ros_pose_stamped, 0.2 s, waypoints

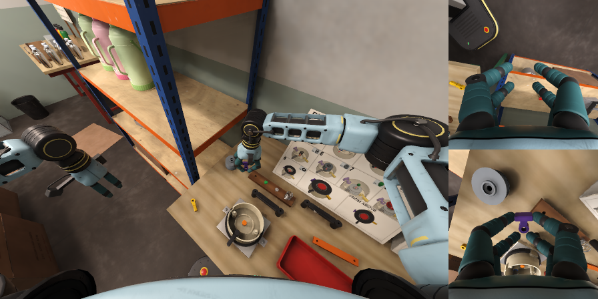R 465 -88 83, -2 0 -100, -7 -100 0, 24, tips 19 -19 131, 19 21 131, -19 12 129, -19 -13 129. L 357 387 126, 0 0 -100, 49 87 0, 32, tips 19 24 131, 19 -24 131, -19 -24 131, -19 24 131. Base. Camera 130 1 596, 64 0 -77, 0 -100 0
right_pose: {position: {x: 0.4650, y: -0.0881, z: 0.0827}, orientation: {x: -0.999, y: 0.034, z: 0.009, w: 0.001}}
right_gripper: {position: 0.0239}
right_thumb: {thumb_x: 0.0185, thumb_y: -0.0191, thumb_z: 0.1312}
right_index: {index_x: 0.0186, index_y: 0.0210, index_z: 0.1311}
right_middle: {middle_x: -0.0186, middle_y: 0.0124, middle_z: 0.1291}
right_ring: {ring_x: -0.0186, ring_y: -0.0126, ring_z: 0.1292}
left_pose: {position: {x: 0.3566, y: 0.3868, z: 0.1258}, orientation: {x: 0.251, y: 0.968, z: -0.001, w: 0.001}}
left_gripper: {position: 0.0321}
left_thumb: {thumb_x: 0.0185, thumb_y: 0.0241, thumb_z: 0.1311}
left_index: {index_x: 0.0186, index_y: -0.0242, index_z: 0.1312}
left_middle: {middle_x: -0.0186, middle_y: -0.0237, middle_z: 0.1308}
left_ring: {ring_x: -0.0186, ring_y: 0.0241, ring_z: 0.1308}
base: {forward: 0.0000, left: 0.0000, turn_left: 0.000}

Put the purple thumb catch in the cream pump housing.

right_pose: {position: {x: 0.4269, y: -0.0677, z: 0.0902}, orientation: {x: -0.997, y: -0.077, z: 0.012, w: 0.000}}
right_gripper: {position: 0.0090}
right_thumb: {thumb_x: 0.0185, thumb_y: -0.0145, thumb_z: 0.1301}
right_index: {index_x: 0.0186, index_y: 0.0143, index_z: 0.1294}
right_middle: {middle_x: -0.0186, middle_y: 0.0128, middle_z: 0.1291}
right_ring: {ring_x: -0.0186, ring_y: -0.0130, ring_z: 0.1291}
left_pose: {position: {x: 0.3566, y: 0.3867, z: 0.1259}, orientation: {x: 0.251, y: 0.968, z: -0.001, w: 0.002}}
left_gripper: {position: 0.0318}
left_thumb: {thumb_x: 0.0185, thumb_y: 0.0238, thumb_z: 0.1311}
left_index: {index_x: 0.0186, index_y: -0.0240, index_z: 0.1311}
left_middle: {middle_x: -0.0186, middle_y: -0.0237, middle_z: 0.1307}
base: {forward: -0.0001, left: 0.0000, turn_left: 0.000}
